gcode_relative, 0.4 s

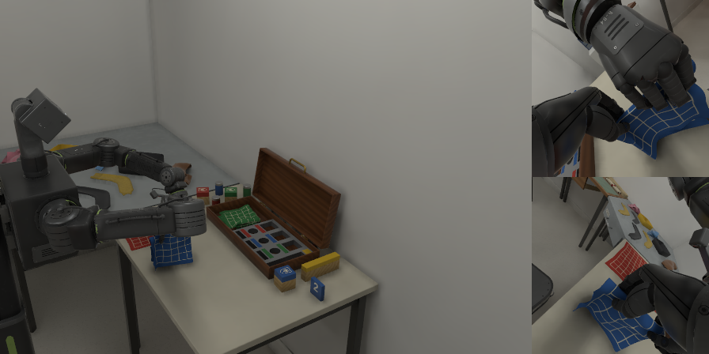R 399 7 115, 0 0 -100, -3 100 0, 2, tips 13 35 103, 18 50 105, 4 49 105, -11 45 102, -23 46 92. L 489 10 116, 0 0 -100, -3 100 0, 1, tips 14 -34 103, 18 -48 105, 4 -46 105, -10 -42 103, -23 -43 92. Base. Camera -119 -1412 1048, 50 75 -42, 84 -55 2

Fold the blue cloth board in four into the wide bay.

T1 G91 G1 X5.6 Y-0.1 Z33.7 A0.0 B0.0 C-0.9 S0.0
T2 G91 G1 X5.6 Y-1.2 Z33.7 A0.0 B0.0 C-0.7 S0.3
